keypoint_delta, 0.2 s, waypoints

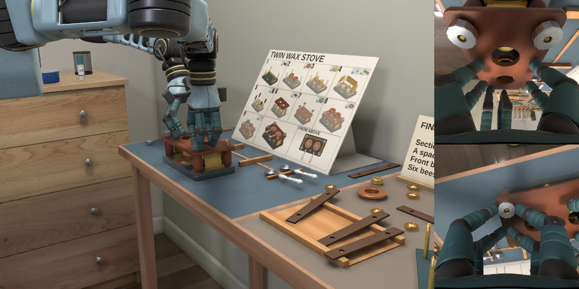R -37 273 992, -1 100 0, -32 0 95, 19, tips 18 -17 131, 19 18 131, -19 6 127, -19 -6 127. L -68 268 1094, 24 88 -41, 86 0 51, 61, tips 19 39 131, 19 -38 131, -19 -38 131, -19 38 131. Base. Camera 1179, -1 27 96, 100 3 0

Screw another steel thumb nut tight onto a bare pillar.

R502500501501500495498499504t500497500i500503500m500503500r500497500 L500513500507499502494499495t501502501i500495500m500500500r500501500
